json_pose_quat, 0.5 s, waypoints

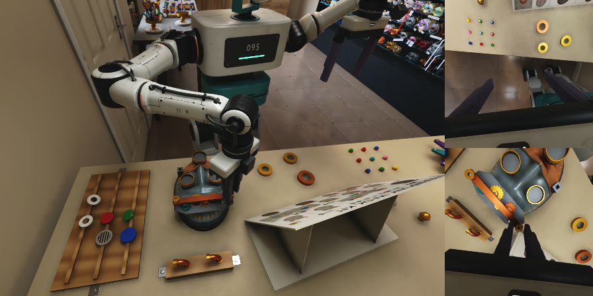R 505 -221 118, 0 0 -100, -47 88 0, 25. L 330 240 314, 0 0 -100, 0 -100 0, 128. Base. Camera 791 -383 610, -65 29 -70, 38 93 4
{"right": {"position": [0.505, -0.221, 0.118], "rotation": [0.001, -0.240, 0.971, -0.001], "gripper": 0.025}, "left": {"position": [0.330, 0.240, 0.314], "rotation": [0.000, 1.000, 0.000, 0.000], "gripper": 0.128}, "base": [0.000, 0.000, 0.000]}

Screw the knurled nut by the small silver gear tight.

{"right": {"position": [0.505, -0.221, 0.119], "rotation": [0.001, -0.246, 0.969, -0.002], "gripper": 0.012}, "left": {"position": [0.330, 0.241, 0.314]}}
